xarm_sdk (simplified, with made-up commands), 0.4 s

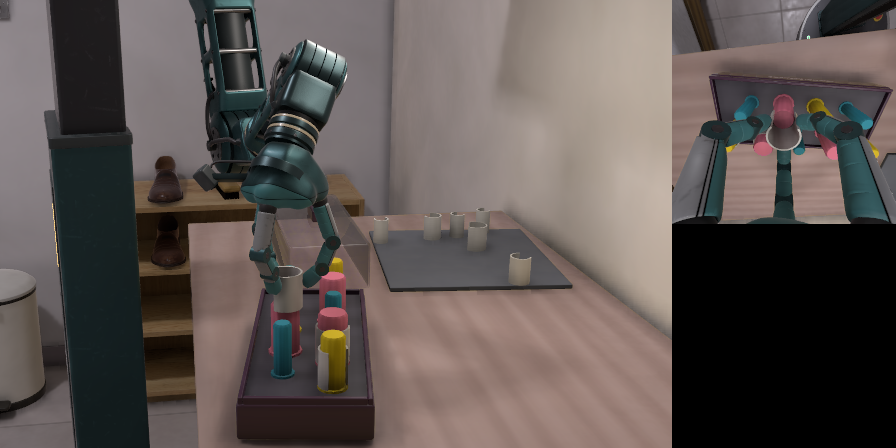R 75 -383 924, -1 0 -100, 71 71 -1, 35, tips 0 -26 152, 22 13 152, -23 13 152. Base. Camera -190 -1309 1279, 32 90 -29, 94 -33 1
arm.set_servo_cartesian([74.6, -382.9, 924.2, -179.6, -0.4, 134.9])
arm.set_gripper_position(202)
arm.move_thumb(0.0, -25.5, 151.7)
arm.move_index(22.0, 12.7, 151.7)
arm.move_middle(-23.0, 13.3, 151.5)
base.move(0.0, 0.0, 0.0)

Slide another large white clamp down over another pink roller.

arm.set_servo_cartesian([74.2, -383.5, 879.8, -179.6, -0.4, 134.9])
arm.set_gripper_position(118)
arm.move_thumb(0.0, -16.8, 148.3)
arm.move_index(11.0, 4.7, 146.7)
arm.move_middle(-12.0, 5.3, 146.5)
